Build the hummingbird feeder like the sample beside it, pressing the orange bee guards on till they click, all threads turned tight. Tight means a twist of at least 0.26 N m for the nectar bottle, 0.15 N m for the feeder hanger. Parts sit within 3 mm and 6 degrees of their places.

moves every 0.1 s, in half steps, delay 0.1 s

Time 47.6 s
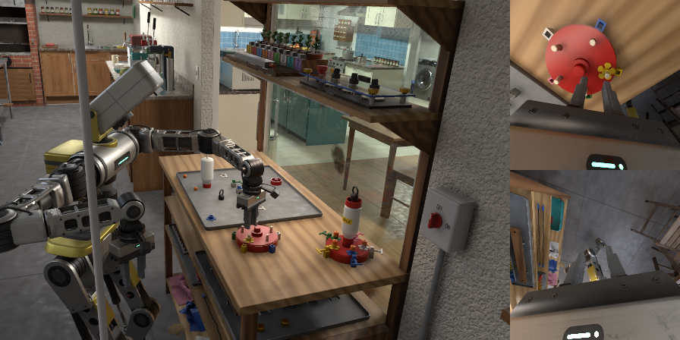C520 R430680503500600500438500422036e365629473 L508682603501600501445502416027e465624661

L509480632501478499500e482484611
L505488631501476499500e473494608
L503494632503474497500e468496599
L499496633503472497500e460494596
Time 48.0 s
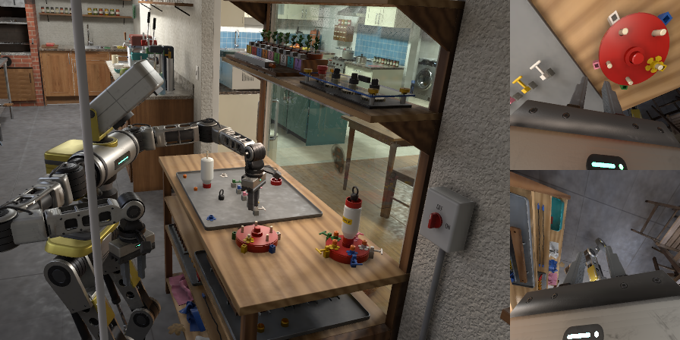C520 R430680503500600500438500422036e365629473 L510679631503600502461503408030e460621684

L493498633502472496500
L491500633502470496500
L488502632502468496500
L484504631502468496500
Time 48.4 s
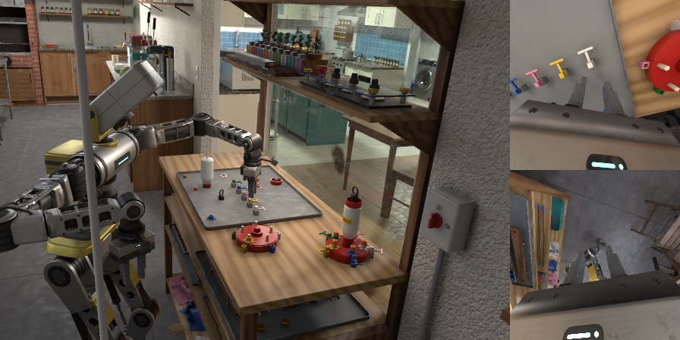C520 R430680503500600500438500422036e365630473 L508678659506600504483505402030e449622703

L479506629502468496500
L477506629500468494500
L474506629500468494500
L470508627500468494500
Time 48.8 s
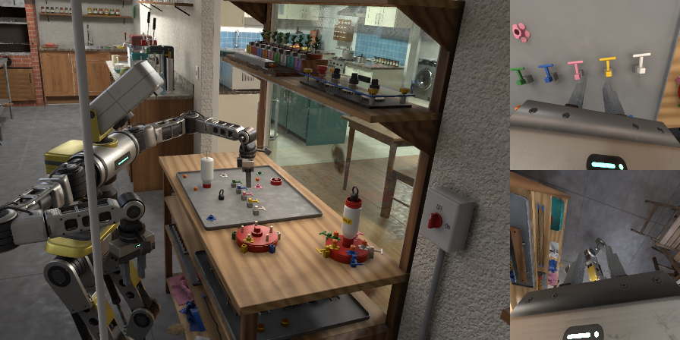C520 R430680503500600500438500422036e365630473 L503680687509599505507505400030e434625717

L467510627502468496500
L461512627500468497500
L457512625499470496500
L456514624500472494500
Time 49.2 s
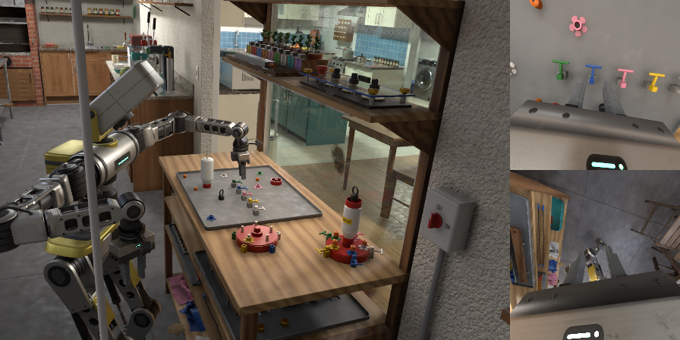C520 R430680503500600500438500422036e365630473 L495682715510599507530504405030e419628726

L454514622500474494500
L449516619500476494500
L445518618499476496500
L443522616499478496500
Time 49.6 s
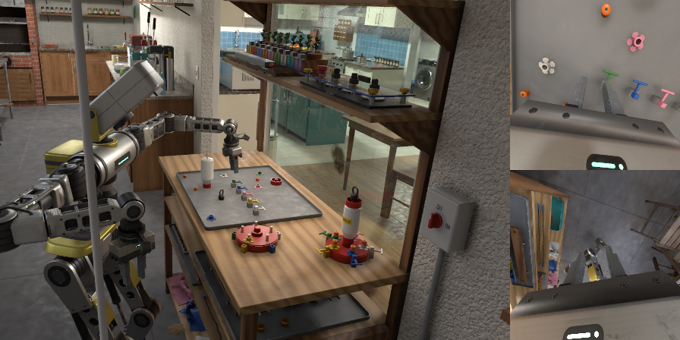C520 R430680503500600500438500422036e365630473 L484685741513599509547502412030e406630730

L445526609499482496500
L455532584500486497500
L469532555501490499500
L484522528
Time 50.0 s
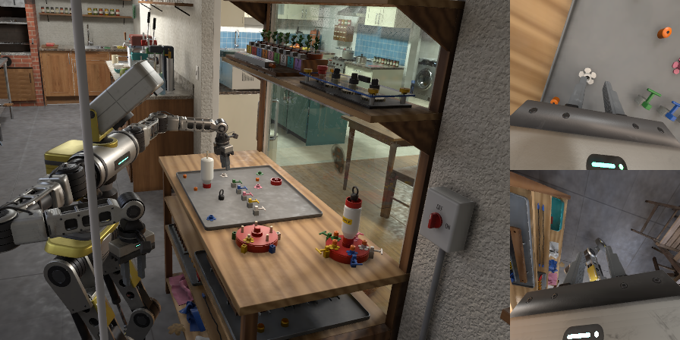C520 R430680503500600500438500422036e365630473 L475692759514599509557500418030e399630731

hold
hold
hold
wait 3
L501522499
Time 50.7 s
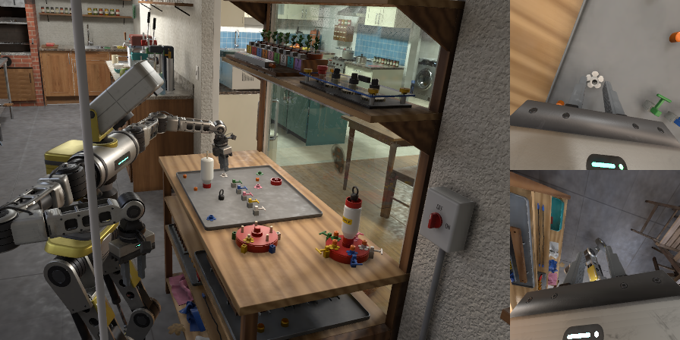C520 R430680503500600500438500422036e365630473 L474693760514599510557500418030e399630731

L501540499
L500536500
L500518500
hold
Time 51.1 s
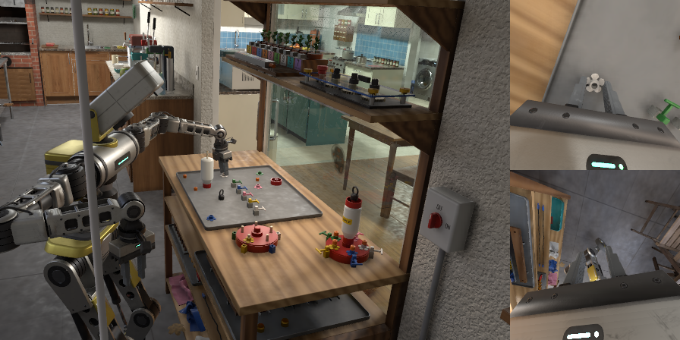C520 R430680503500600500438500422036e365630473 L475699760514599510557500418030e400630731

hold
L500500500500500500477
hold
hold
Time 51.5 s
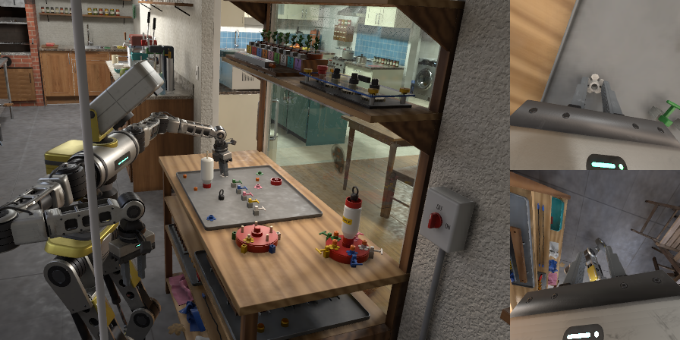C520 R430680503500600500438500422036e365630473 L475699760514599510557500418016e400630731

hold
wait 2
L506476483500504500500
L513452461500508500500
L526448428499514501500
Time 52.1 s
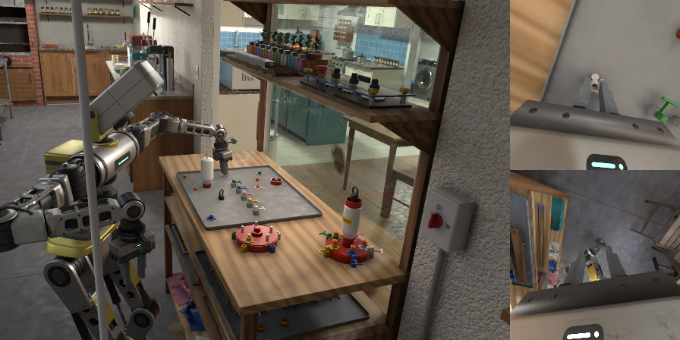C520 R430680503500600500438500422036e365630473 L476695756514599510555500416016e399630731

L536458397499518501500
L544468382500522503500
L543474378500526503500
L543480378499528501500
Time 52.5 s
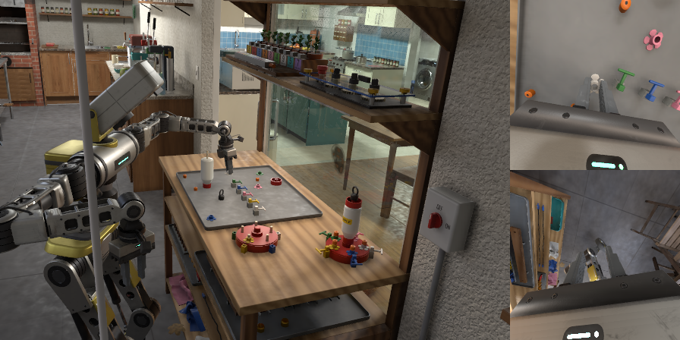C520 R430680503500600500438500422036e365630473 L484687732514599507540501409016e404630730

L543482378499530501500
L543484378497532503500
L543486378497534503500
Re501500499 L543488378499536501500e571490474
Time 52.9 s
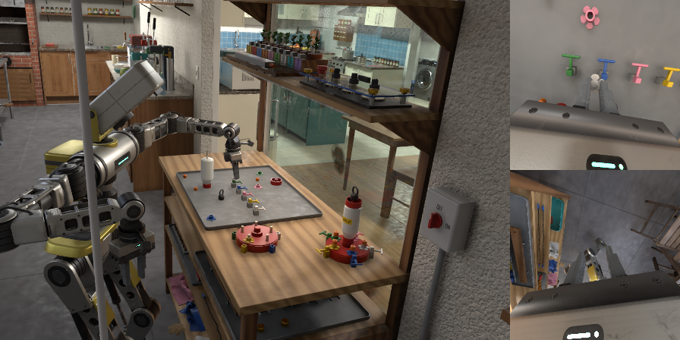C520 R430680503500600500438500422036e365630473 L493683706514599503518500402016e417629727

L543488378500536500500e575488467
L543488378500536500500e579490459
L543492378499536501500e580494452
L543492378497536500500e579494444
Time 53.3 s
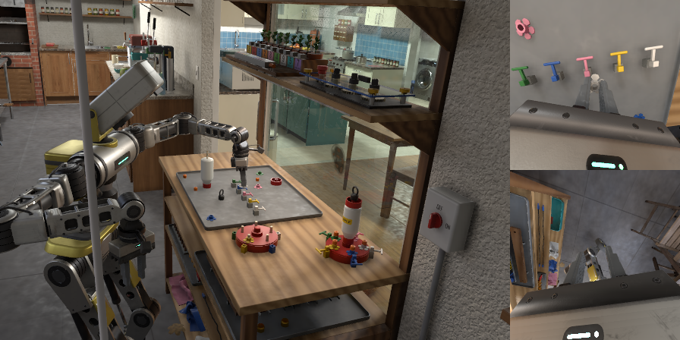C520 R430680503500600500438500422036e365630473 L501681683514599500494501400016e429628721

L543494378499536499500e572490440
L544494376497534497500
L544492376497532497500
L543494378499532499500
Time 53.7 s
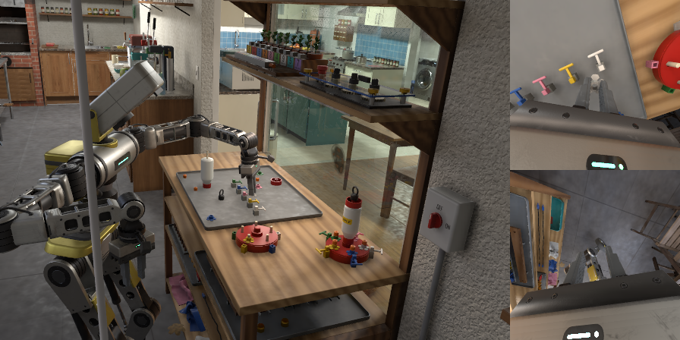C520 R430680503500600500438500422036e365630473 L511679653513599495466499406016e449626703

L543498378500532497500
L543500378500530497500
L543500378497526497500
L543502378497522497500
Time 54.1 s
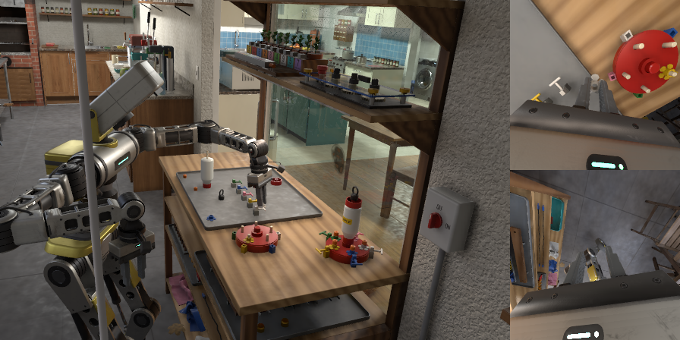C520 R430680503500600500438500422036e365630473 L519679630513599492448500415016e459626687

L541508385499520496500
L531518410500516497500
L521526440500510497500
L511518474
